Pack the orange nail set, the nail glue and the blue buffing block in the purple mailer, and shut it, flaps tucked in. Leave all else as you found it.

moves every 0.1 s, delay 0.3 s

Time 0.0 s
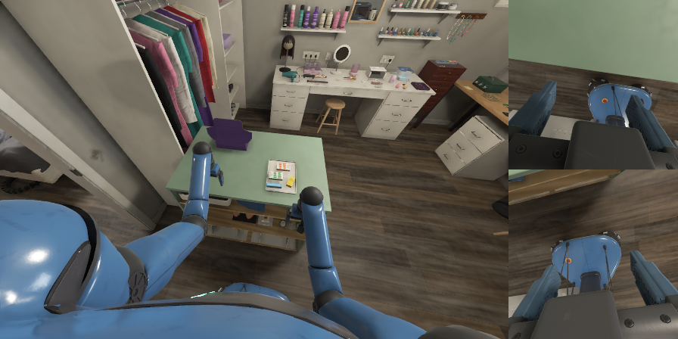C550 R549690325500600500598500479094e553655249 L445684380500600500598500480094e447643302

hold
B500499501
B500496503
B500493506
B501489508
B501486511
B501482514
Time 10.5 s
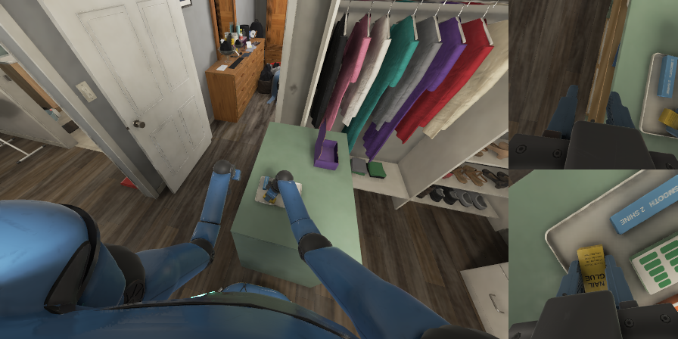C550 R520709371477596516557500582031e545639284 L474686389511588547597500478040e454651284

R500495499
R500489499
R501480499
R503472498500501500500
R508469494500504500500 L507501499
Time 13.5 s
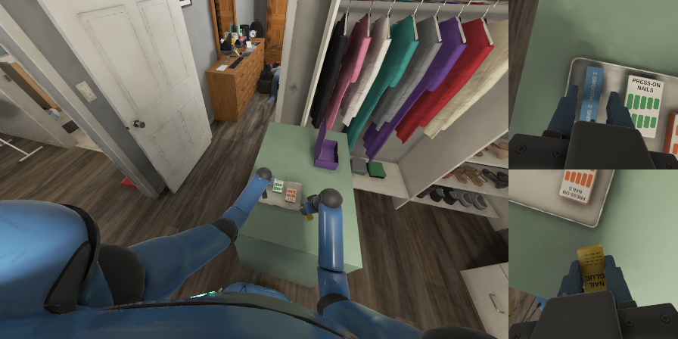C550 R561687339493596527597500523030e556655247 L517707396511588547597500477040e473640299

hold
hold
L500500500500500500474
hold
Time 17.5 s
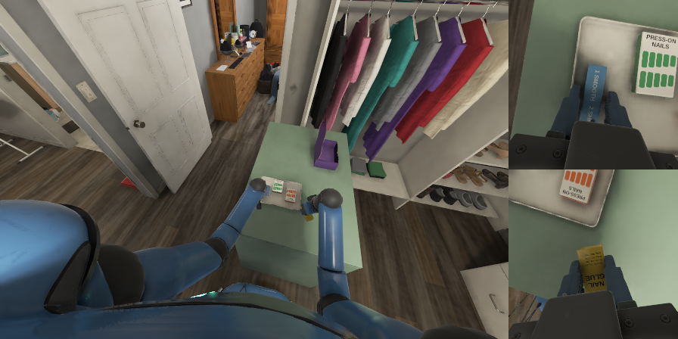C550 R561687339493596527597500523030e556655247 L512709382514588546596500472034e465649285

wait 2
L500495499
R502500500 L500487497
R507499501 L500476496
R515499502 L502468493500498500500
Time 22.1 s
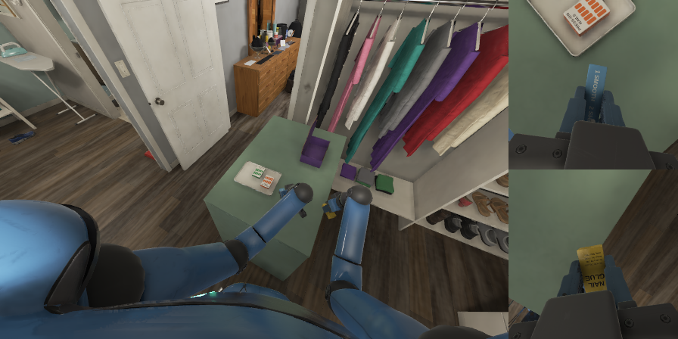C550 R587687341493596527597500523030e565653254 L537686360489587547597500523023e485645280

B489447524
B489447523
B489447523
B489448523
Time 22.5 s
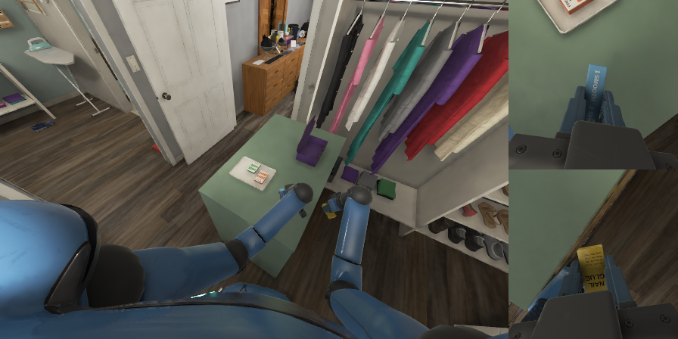C550 R587687342493596527597500523030e565653254 L537686360489587547597500523023e485645280

B489448523
B489449522
B489450522
B490452521
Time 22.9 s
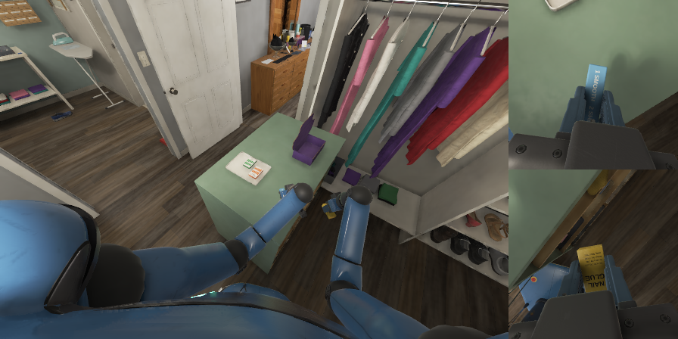C550 R587687342493596527597500523030e565653254 L537686360489587547597500523023e484645280

B490453521
B490455520
B491456519
B491457519
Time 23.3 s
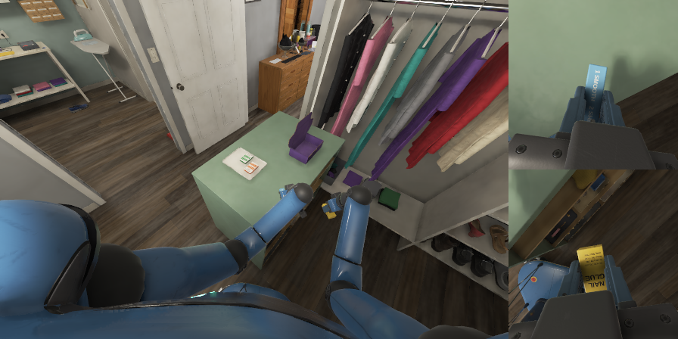C550 R587687342493596527597500523030e565653254 L537686360489587547597500523023e484645280

B491459518
B492462517
B493464516
B493466515
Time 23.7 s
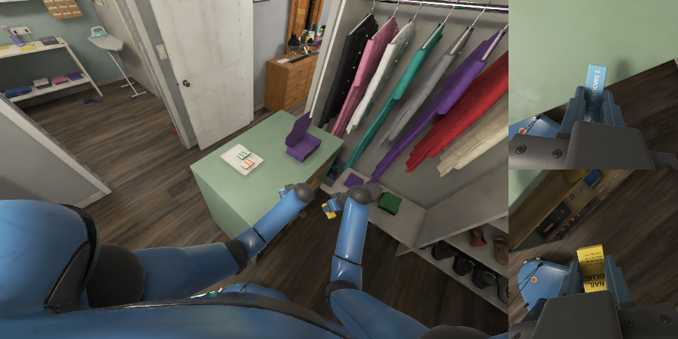C550 R587687342493596527597500523030e565653254 L537686360489587547597500523023e484645280

B493469513
B493472512
B494474512
B495477511
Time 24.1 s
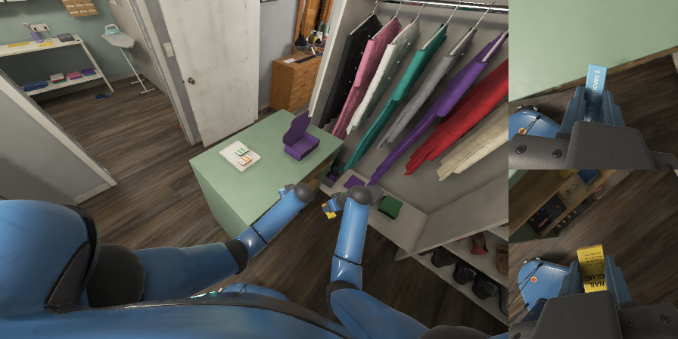C550 R587687342493596527597500523030e564653254 L537686360489587547597500523023e483645281

B495479509
B496482507
B497485507
B497489505
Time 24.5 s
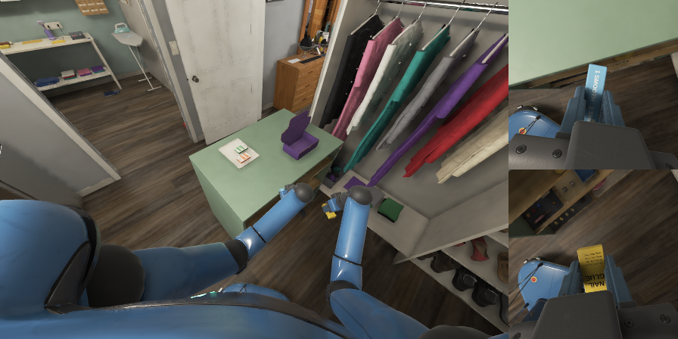C550 R587687342493596527597500523030e564653254 L537686360489587547597500523023e483645281

B498491504
B499494503
hold
B501499500
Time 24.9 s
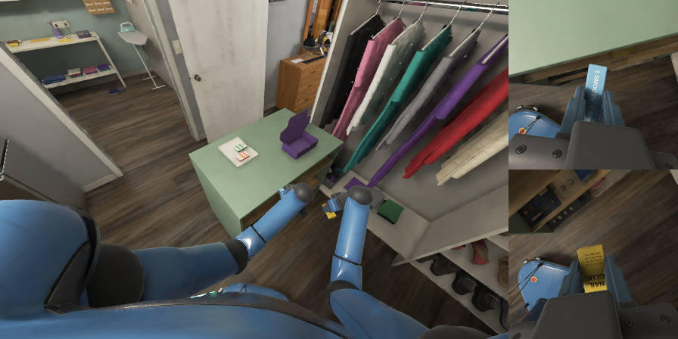C550 R587687341493596527597500523030e563653254 L537686360489587547597500523023e482645281

B503496502
B506493504
B509490505
B512487506
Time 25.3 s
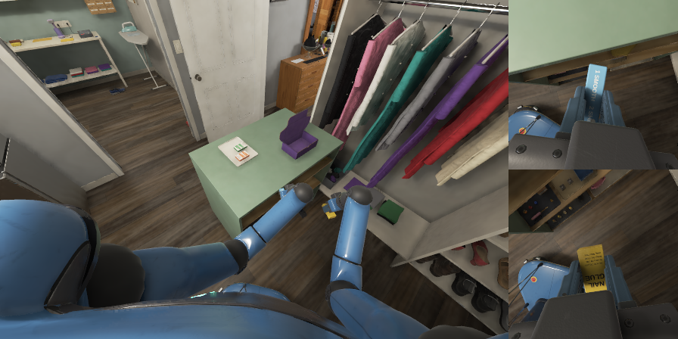C550 R587686342493596527597500523030e564653255 L537686360489587547597500523023e483645282

B515483509
B518480511
B520478512
B522476513
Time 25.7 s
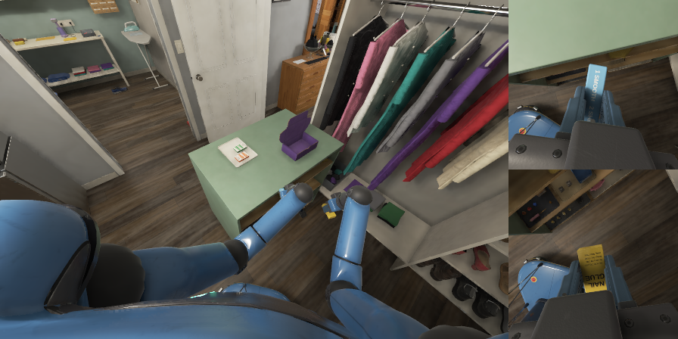C550 R587686342493596527597500523030e564653256 L537686360489587547597500523023e484645282

R500500500 B525473514
B527470516
B529468517
B531466518
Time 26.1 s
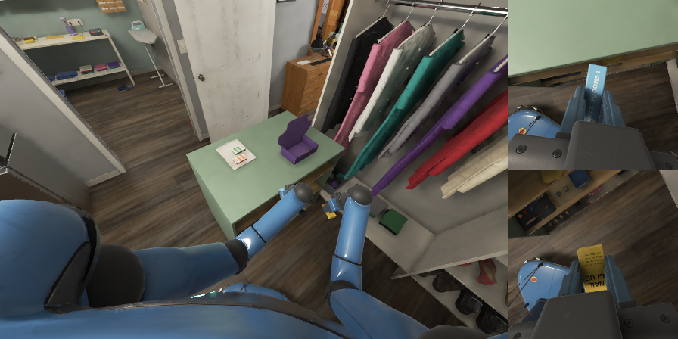C550 R587686342493596527597500523030e565653256 L537686360489587547597500523023e484645283

B533464519
B534463520
B535462520
B536460521
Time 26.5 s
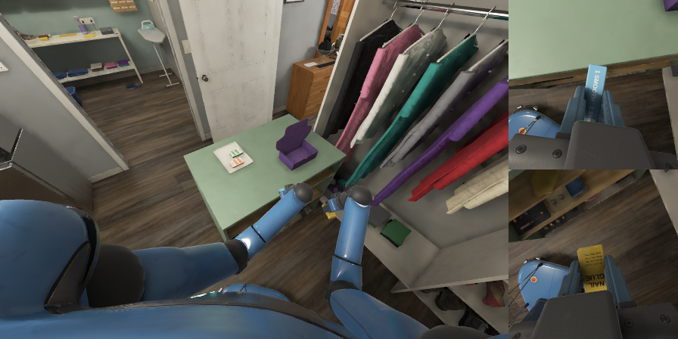C550 R587687342493596527597500523030e565653257 L537686360489587547597500523023e484645283

B537460522
B537460522
B538459521
B538459522
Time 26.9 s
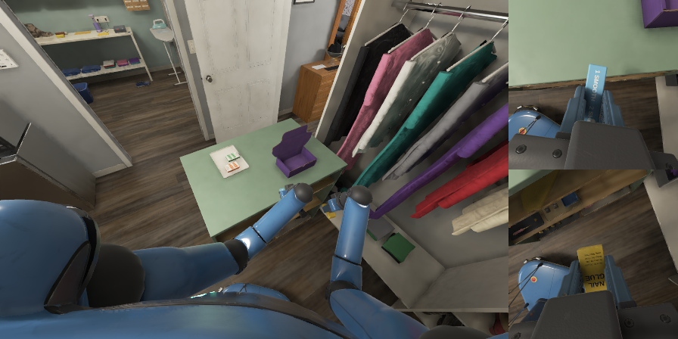C550 R587687341493596527597500523030e565653257 L537686360489587547597500523023e485645283

B537459522
B536460521
B536460521
B536461521
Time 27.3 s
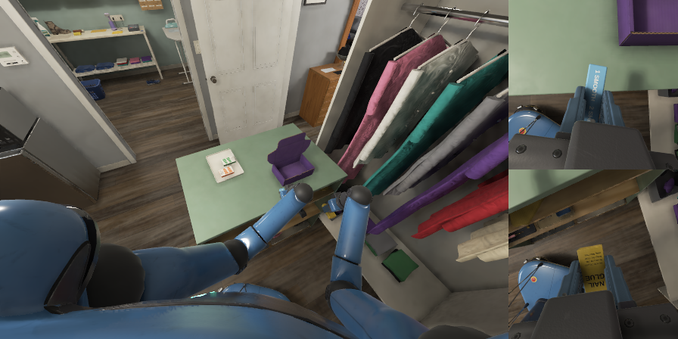C550 R587687341493596527597500523030e565653256 L537686360489587547597500523023e484645283

B535463520
B533465519
B531466518
B529467517
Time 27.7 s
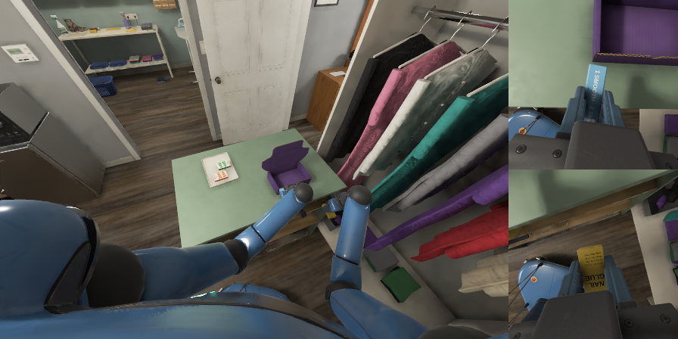C550 R587687342493596527597500523030e565653257 L537686360489587547597500523023e484645283

B527470516
B525472515
B524474514
B521477512
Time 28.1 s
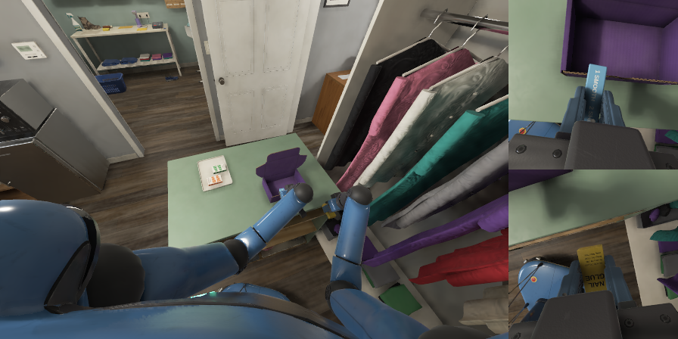C550 R587687341493596527597500523030e564653255 L537686359489587547597500523023e484645282

B518480511
B515483509
B513486507
B510489506
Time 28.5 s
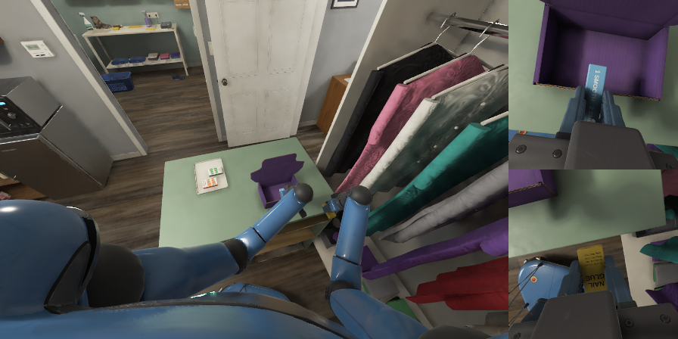C550 R587687341493596527597500523030e563653255 L537686359489587547597500523023e483645282

B507492505
B504495502
hold
hold
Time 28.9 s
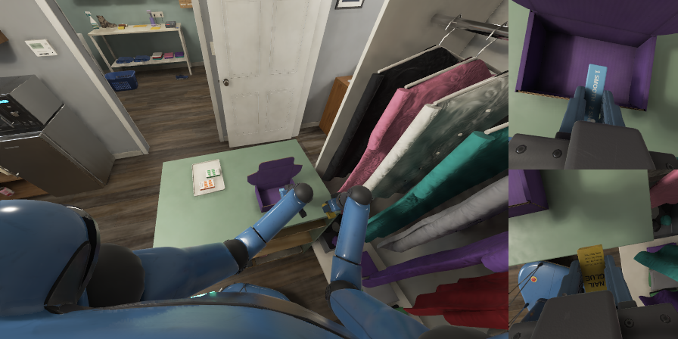C550 R587687341493596527597500523030e563653255 L537686359489587547597500523023e482645281

hold
hold
hold
hold
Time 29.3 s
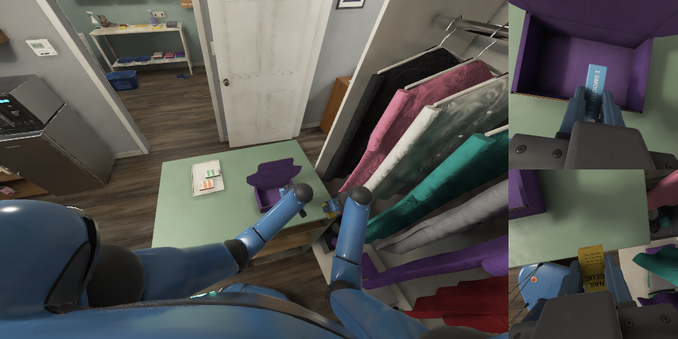C550 R587687341493596527597500523030e563653254 L537686360489587547597500523023e482645281

L499502506
L496504513
L492508521
L490512528
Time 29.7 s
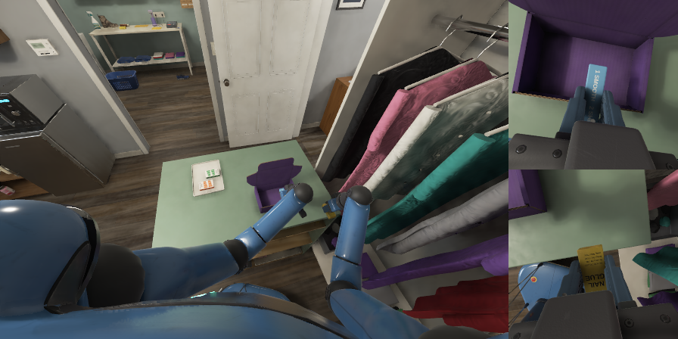C550 R587687341493596527597500523030e563653254 L537686360489587547597500523023e482645282

L492518527500500500500
L494525521
L497530513
L498532507
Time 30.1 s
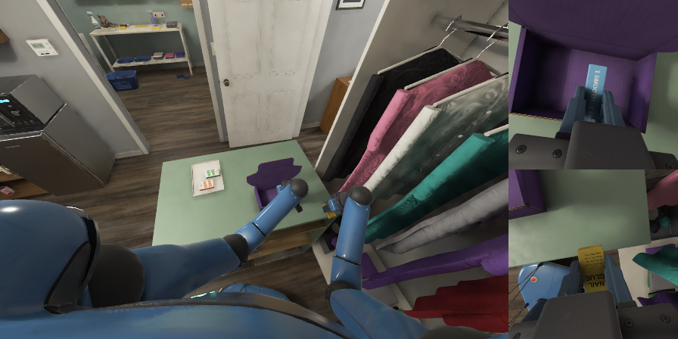C550 R587687342493596527597500523030e563653254 L534691370489587547597500523023e483642288

L499526503
L499519501
L500512500
L500506500500500500510
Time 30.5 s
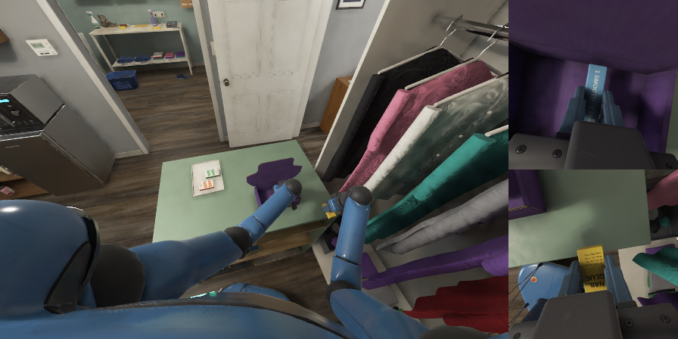C550 R587687341493596527597500523030e563653254 L532704376488587547597500523023e484640291

L500503500
L500502500
hold
hold
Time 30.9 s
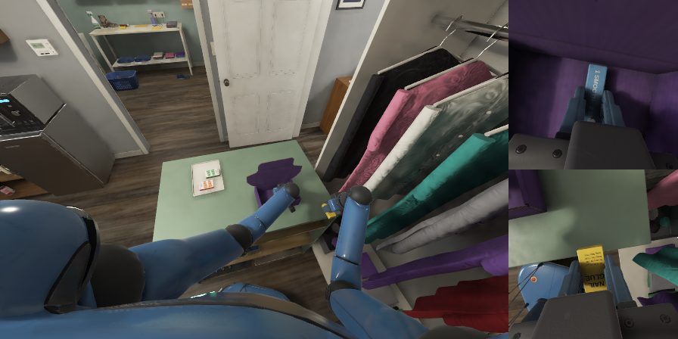C550 R587687341493596527597500523030e563653254 L532709376489587547597500523023e485639292

hold
hold
hold
hold
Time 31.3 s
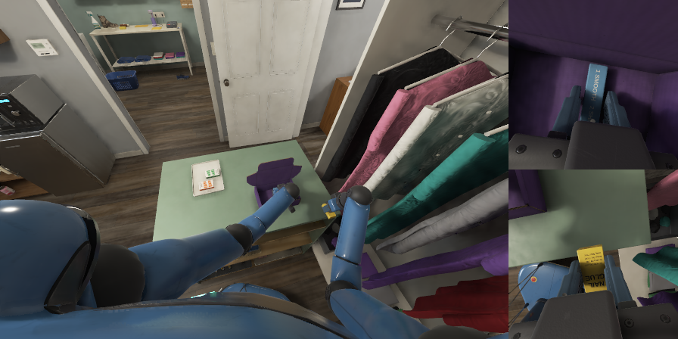C550 R587687341493596527597500523030e563653254 L532709376488587547597500523033e485639292

hold
L500496499
L500490498
L501482496
L501475494
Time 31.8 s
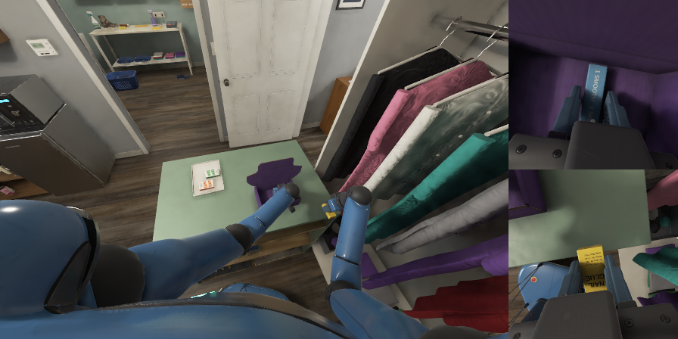C550 R587687341493596527597500523030e563653254 L532708376489587547597500523033e485639292

L500470488500501500500
L498467484499502500536
L488470482499505501500
L476477483499510501500
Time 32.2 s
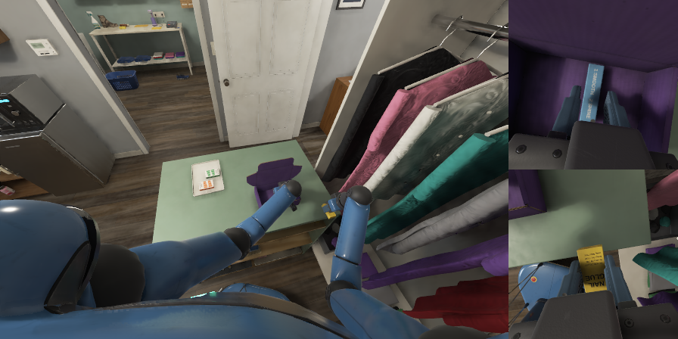C550 R587687341493596527597500523030e563653254 L533698373489587547597500522033e483642288

L461487485498515502500
L450494488497518502500
L445498489497520502500
L444499489497521502500
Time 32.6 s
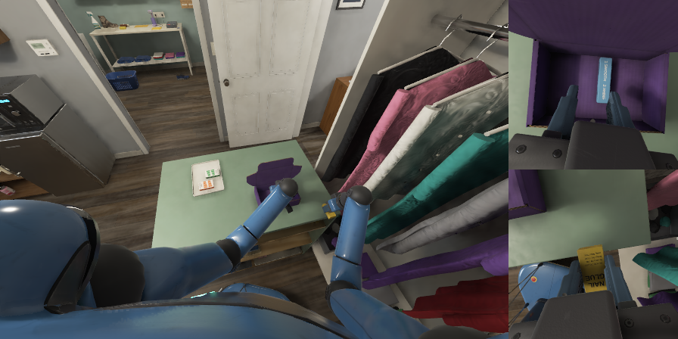C550 R587687341493596527597500523030e563653254 L523688365495588547600502508054e472649280

L444499489497520502500
L445499491497520502500
L447500497497521502500
R499500500 L448501504497521503500
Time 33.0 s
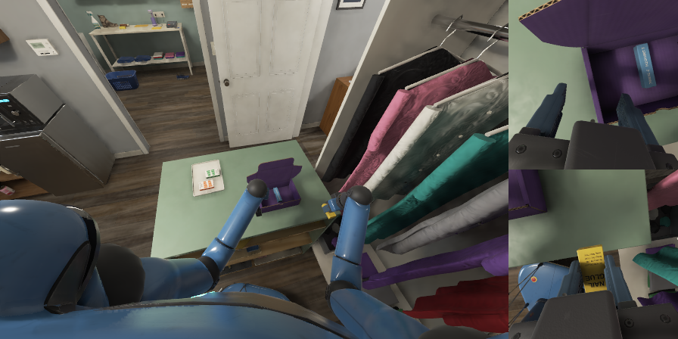C550 R587687341493596527597500523030e563653254 L499687361507590542597503476069e457655269

R493500504 L449503513497520503500
R485500509 L450505521497520502500
R471500516 L451506526497520502500
R459500521 L451505529498521503500
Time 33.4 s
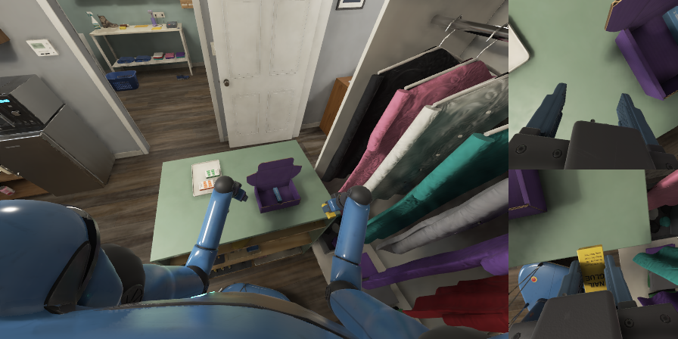C550 R586687342493596527597500523030e563653255 L475687363517592534585504447069e451655267

R452500525 L451505530498521503500
R448499526 L452505528497520502500
R450499525 L452504528497520502500
R456499523 L452504528497520502500
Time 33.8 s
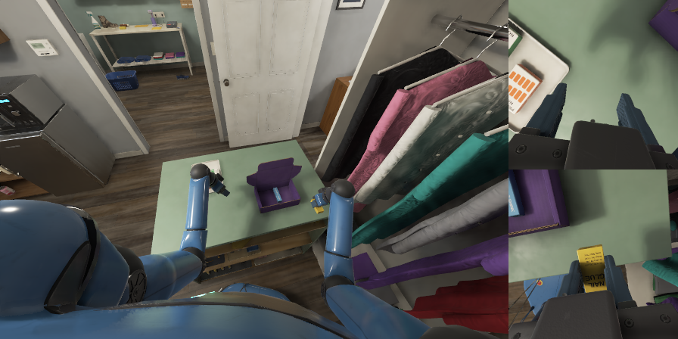C550 R570687351494596527597500523030e559652259 L453690375524594524563504423069e446652283

R468500517 L455504526498519502500
R480500510 L461503522499517502500
R491499504 L472502516499512502500
R498499500500500500500 L483500509499507502500
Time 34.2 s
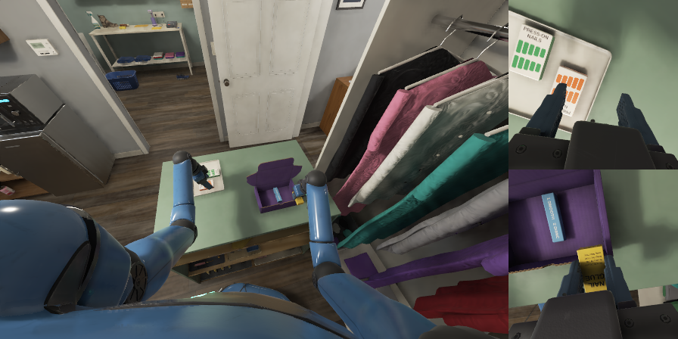C550 R551687361494596527597500523030e554649267 L433692387528595512537501407069e436641303

L492499503
L498499501501501501500
hold
hold
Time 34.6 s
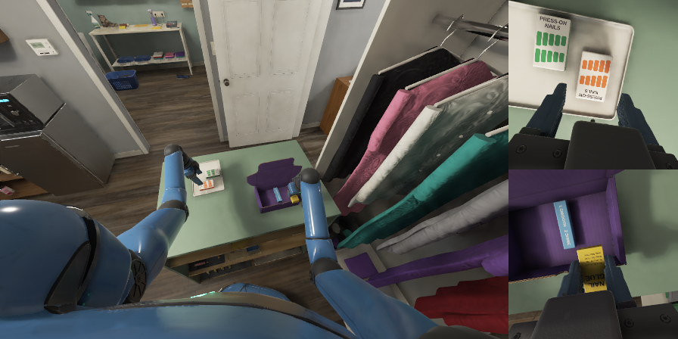C550 R548687362494596527597500523030e553649268 L424693392527596507525500403069e431633312

R498501507 L503507500
R496503515 L506515501
R494506526 L508522501
R493510533 L509525502500499500500
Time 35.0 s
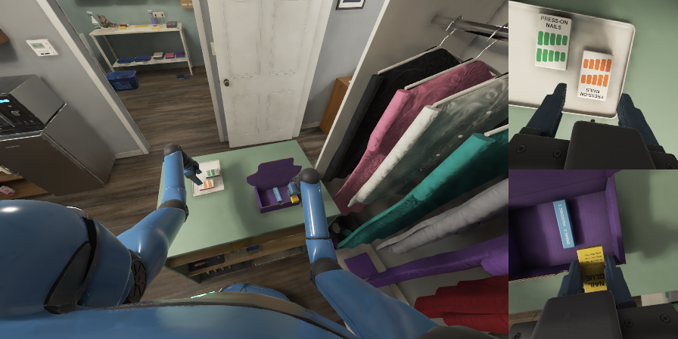C550 R548687363494596527597500523030e553648270 L424694393527596507524501403069e431633312

R493515532 L509524502
R493521527 L507519502
R495529518 L504514501
R497533510 L503510500
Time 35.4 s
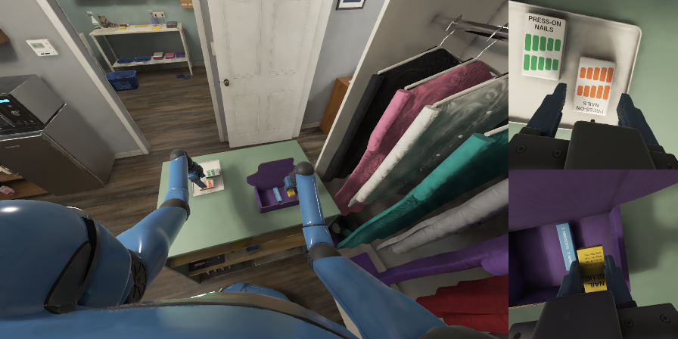C550 R545692376494596526597500523030e552642281 L428704393527596507525500403069e433633313

R499529505 L502506499
R500521502 L501502499500500500476
R500513500 L500500500
R500508499500500500511 L500500500
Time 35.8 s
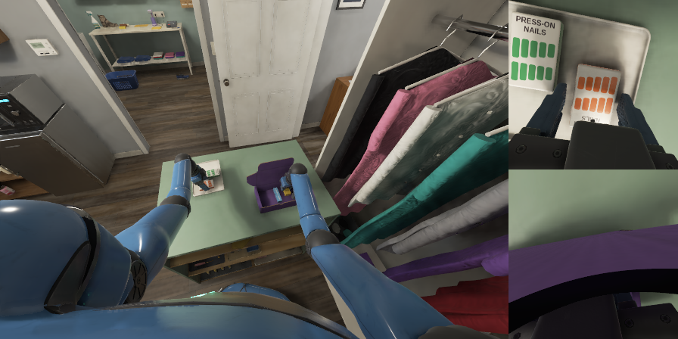C550 R544705382494596526597500523030e551637287 L430709393527596507525500403069e433631314

R500504500 L500501500
R500502500
hold
hold
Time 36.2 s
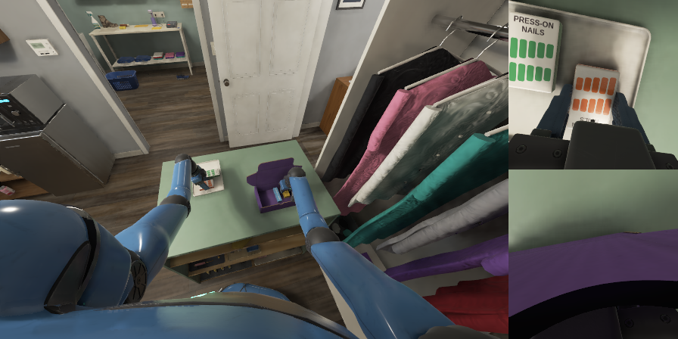C550 R544709382494596527597500523030e551636288 L430710393527596507525500403054e433631315

hold
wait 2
R500496499 L500495500
R500490499 L499489499
R500481497 L499479499
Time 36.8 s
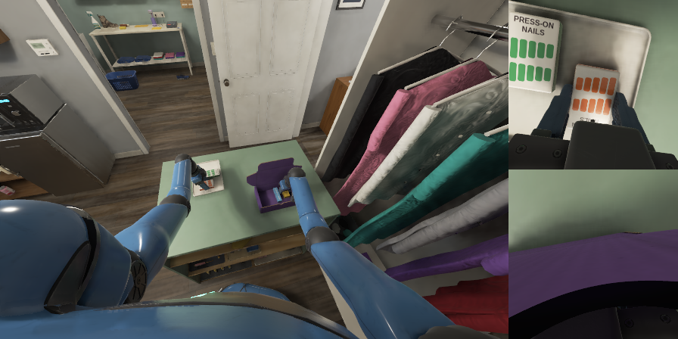C550 R544710382494596527597500523041e551636288 L430710394527596507525500403054e433631315

R502473493 L499470498500499500500
R505466487 L505468494500497500500
R510462482501500500489 L514472488500494500500
R520463478501499501500 L526479481499490500500
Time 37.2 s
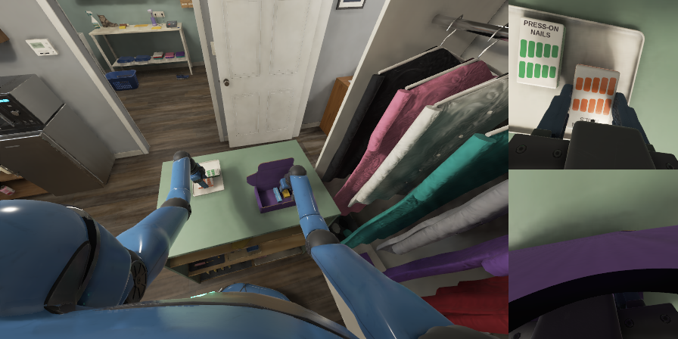C550 R544702380494596527597500523041e551639285 L429701393526596508525501403054e434634312

R531466477502498501500 L536486475499486500500
R541469479503498501500 L542492472500483499500
R548471480504497501500 L546494469500481499500
R550473481504497501500 L547495468499481500500
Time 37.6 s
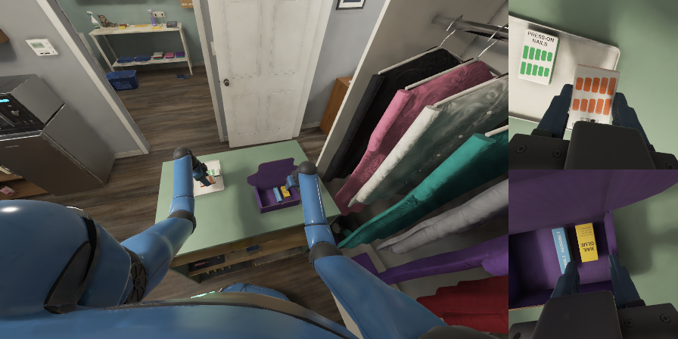C550 R553686372492595529597500524032e555645276 L440691386525596511540501408054e440643301

R550474482504497501500 L547496469499481500500
R547475483504497501500 L546496469500481499500
R541479485503498501500 L546495469500481499500
R530484489502499501500 L547496471500481499500
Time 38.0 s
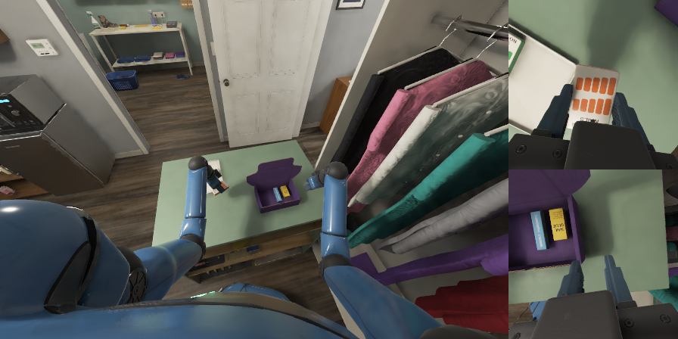C550 R573673363489593535596500529030e563647270 L459689372520596518565501424054e448651284

R519489493502499500500 L548497474500481499500
R510495497 L549497478500481499500
L551498483499481500500
L553500487499481500500
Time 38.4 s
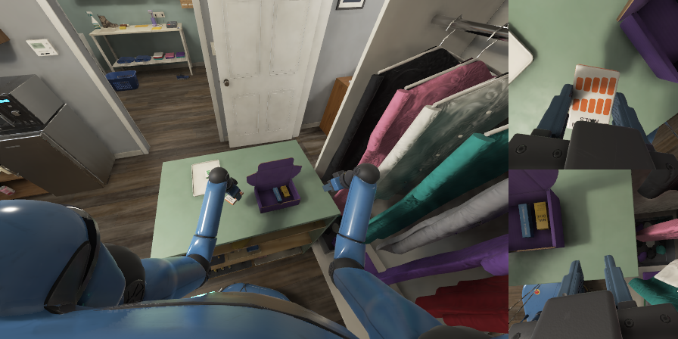C550 R587666358487591539595500531030e568647269 L480687359514596524584501446054e453655271

L554500490500481499500
L554499491500481499500
L554499490500481499500
L550499490500483499500
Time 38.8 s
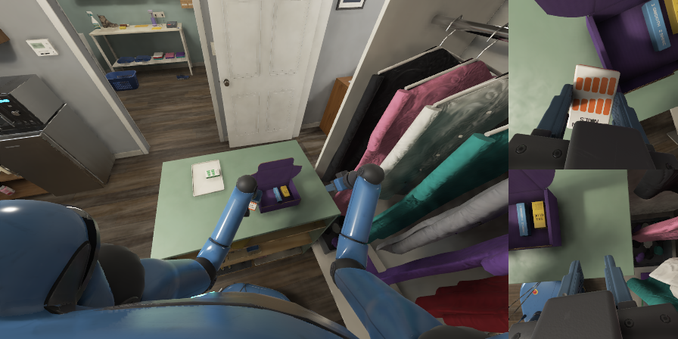C550 R588665358487591539595500531030e569647268 L504687352507596527596501473054e460654272

L543500491500485499500
L530500494500489499500
L518499496500494500500
L508499498500497500500
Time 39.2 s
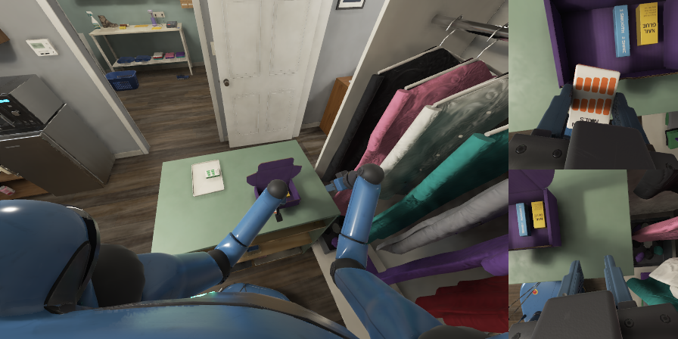C550 R588666358488591539595500531030e568647268 L525687348500596528600500499054e471650277

hold
hold
hold
B500499501
